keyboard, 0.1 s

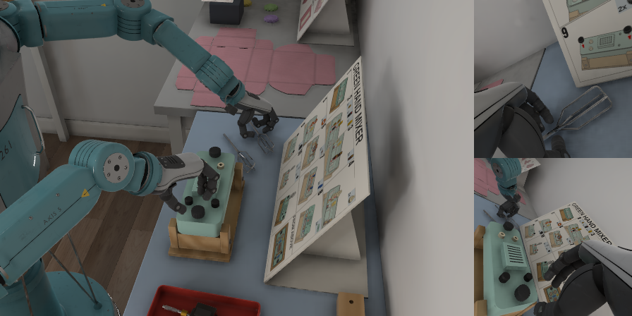R -84 600 589, 17 98 13, 78 -21 59, 32, tips 15 23 124, 24 70 125, 7 70 125. L 47 767 982, 2 100 -8, -89 -2 -45, 11, tips 18 -28 107, 18 -66 107, 6 -43 74. Base. Camera 768, -1 65 76, 100 1 0

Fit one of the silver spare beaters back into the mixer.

R> x1 L> x6 thumb 0 -3 0 index 0 2 1
